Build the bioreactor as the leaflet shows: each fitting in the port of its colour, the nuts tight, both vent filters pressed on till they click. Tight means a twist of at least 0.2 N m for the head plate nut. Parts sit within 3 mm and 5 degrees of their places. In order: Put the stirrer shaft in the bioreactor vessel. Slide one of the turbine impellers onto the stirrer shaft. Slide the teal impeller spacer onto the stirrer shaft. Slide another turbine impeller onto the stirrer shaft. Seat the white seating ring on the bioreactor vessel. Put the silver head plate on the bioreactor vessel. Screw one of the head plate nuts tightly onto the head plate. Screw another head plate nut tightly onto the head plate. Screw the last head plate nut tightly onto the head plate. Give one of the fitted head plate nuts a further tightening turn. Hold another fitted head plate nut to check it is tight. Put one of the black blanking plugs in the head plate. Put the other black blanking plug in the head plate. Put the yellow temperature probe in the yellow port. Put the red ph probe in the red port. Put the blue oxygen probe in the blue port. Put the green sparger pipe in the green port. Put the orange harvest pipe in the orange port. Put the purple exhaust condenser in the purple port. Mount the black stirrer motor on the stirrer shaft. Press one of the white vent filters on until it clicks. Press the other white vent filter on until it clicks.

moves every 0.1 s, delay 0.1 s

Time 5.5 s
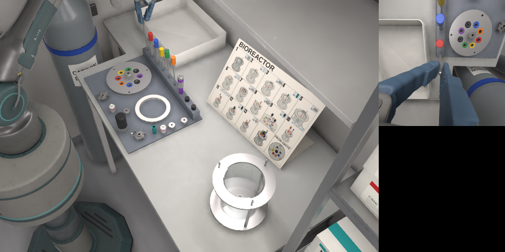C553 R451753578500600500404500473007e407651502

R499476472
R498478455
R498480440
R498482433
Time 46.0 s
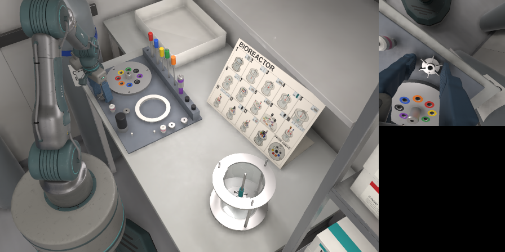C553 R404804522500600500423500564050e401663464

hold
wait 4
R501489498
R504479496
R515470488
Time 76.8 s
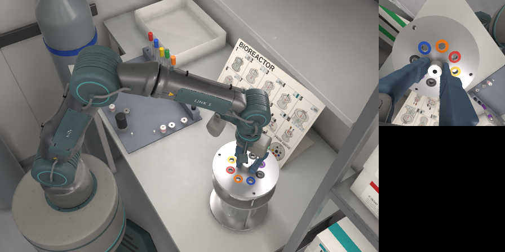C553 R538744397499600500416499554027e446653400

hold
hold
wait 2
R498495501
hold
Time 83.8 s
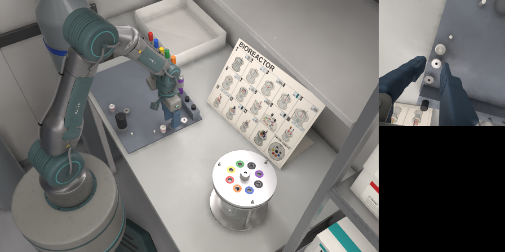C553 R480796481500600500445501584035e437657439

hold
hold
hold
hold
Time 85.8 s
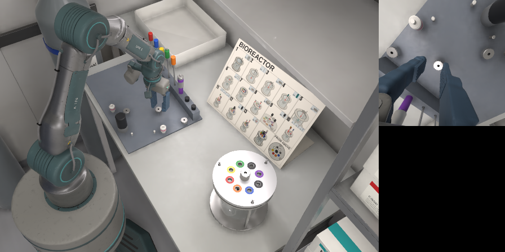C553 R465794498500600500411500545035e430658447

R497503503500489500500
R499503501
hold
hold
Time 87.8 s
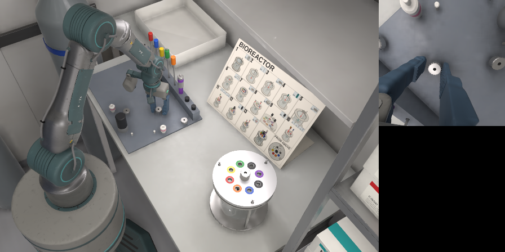C553 R464804499500600500406500533035e433662453

R500499499501500500479
hold
hold
hold
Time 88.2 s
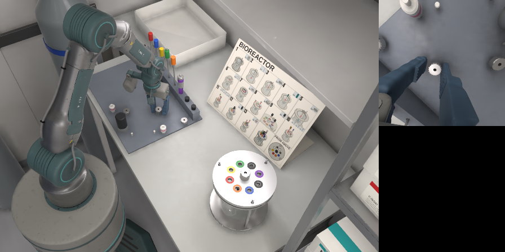C553 R465804499500600501406500533027e433662452

hold
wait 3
R501490497
R505481493500499500500
R516472482500494500500
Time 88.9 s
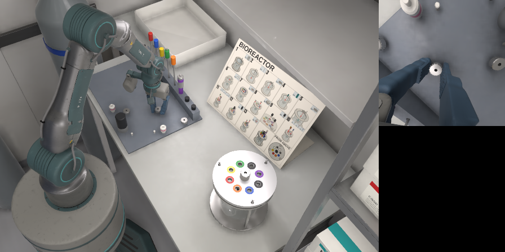C553 R465803499500600500406500533025e433662452

R527469471499488500500
R537468461499483500500
R542470457499479499500
R544472454500476499500
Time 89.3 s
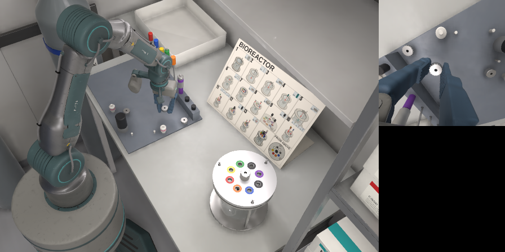C553 R474792489500600501402499519025e433656441

R544472454499475499500
R544471454499475500500
R544470455499475500500
R544468456499475499500
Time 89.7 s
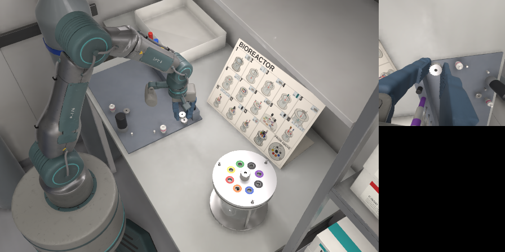C553 R492781470499600501401500485025e435652428

R543467457499475499500
R543465458499475499500
R543465458499475499500
R543466458499475499500
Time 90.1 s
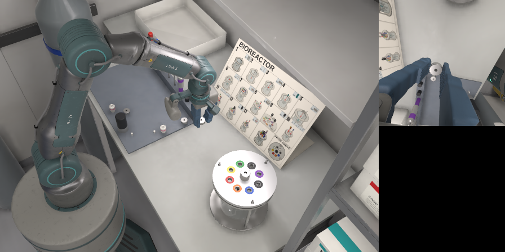C553 R509768453499600502412500452025e437651419

R544469457499475499500
R545473455499476499500
R546477454499476499500
R546481453499476499500
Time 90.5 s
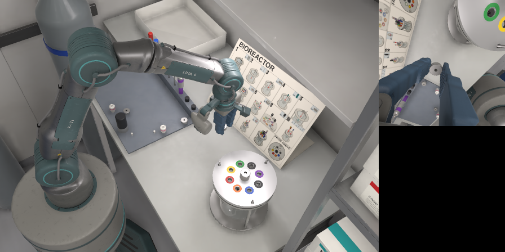C553 R527756436499600501434501425025e443653413

R546484454499476500500
R544489456499479500500
R539493460500484499500
R529496470500491499500
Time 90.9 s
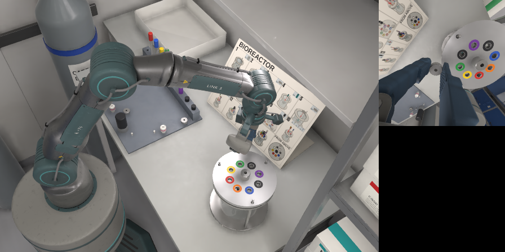C553 R546750417498600501462500408025e455659408

R518496481
R508497491499499499500
R502498497
hold
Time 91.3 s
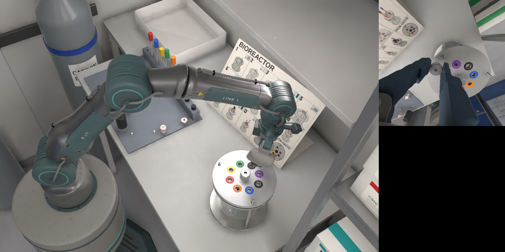C553 R555749408499600500470500405025e462664404

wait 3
R498498500
hold
hold
R502503496499500500500
R506507491498500501500
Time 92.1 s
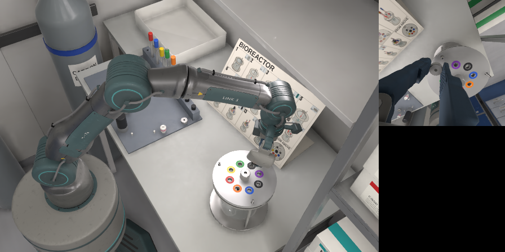C553 R555749408500600500470500405025e462664404

R507511490
R505511492
R501510496499500499500
R499509499
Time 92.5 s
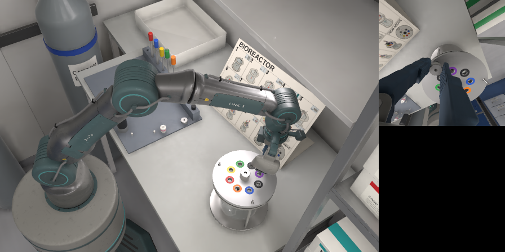C553 R558753404498600498470498405025e466667404

R498508501
R498507500
R498504500
hold
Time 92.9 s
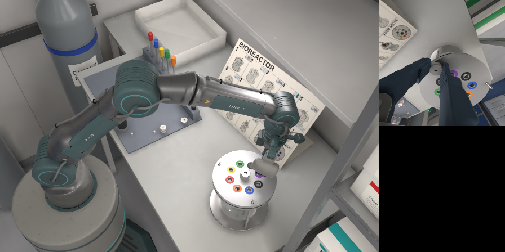C553 R558757404499600497470497405025e466668404

hold
R496500501502512499500
R495500502503526498500
R494500503503542498500
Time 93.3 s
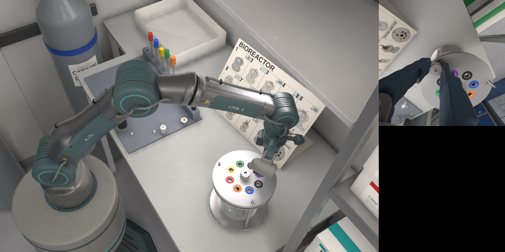C553 R558757404500600499460499408025e466667404

R494500504501552499500
R494499505501557500500
R495499506501558500500
R496499506501558500500
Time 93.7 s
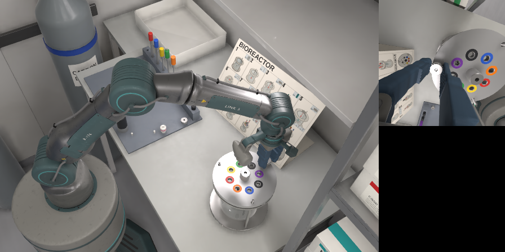C553 R556757406500600500410500457024e465666404

R497499506501558500500
R498499506500558500500
R499499506500558500500
R500499506501558499500
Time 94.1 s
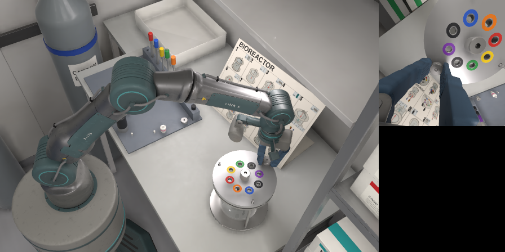C553 R556757408500600500407500537024e464666405

R501499505501558499500
R502499504500558499500
R503499503500558500500
R503499502500558500500
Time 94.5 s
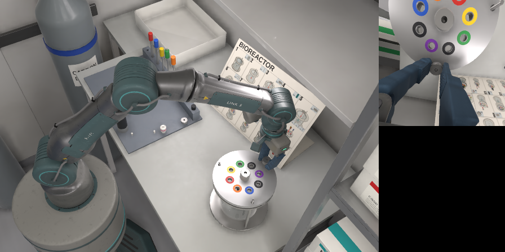C553 R558757410500600500463500593024e465667405

R503499501500559500500
R503499500500559500500
R503499499500558500500
R503499498500558500500
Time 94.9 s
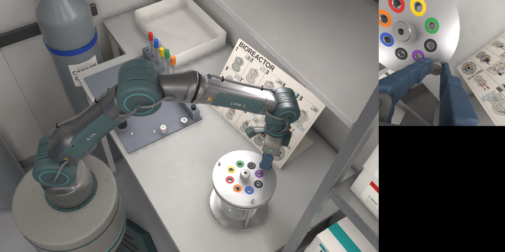C553 R560757410500600500542500591024e467669406

R502499497500558500500
R501499496500559500500
R500499495500559500500
R499499495500558500500
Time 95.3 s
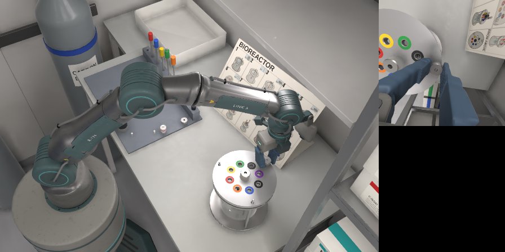C553 R562757408500600501595500531024e469670405

R498499495500558500500
R497499495500558500500
R495499495500559500500
R494499496500559500500
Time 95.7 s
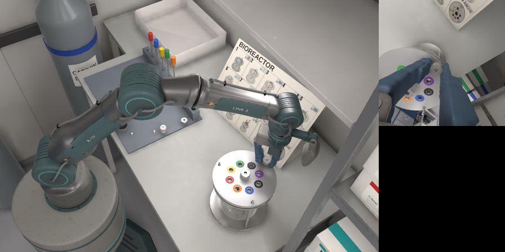C553 R562757406501600501588500453024e469670404

R494499497500556501500
R494499498500546501500
R495499499500534500500
R496499500500519500500
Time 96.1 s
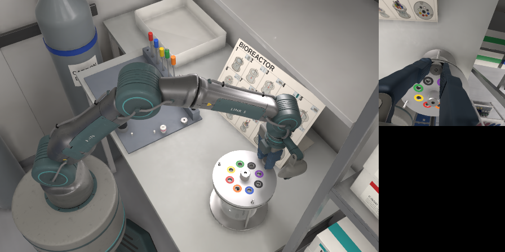C553 R560757404500600500535500406024e468669403

hold
hold
hold
R499499500500492500510
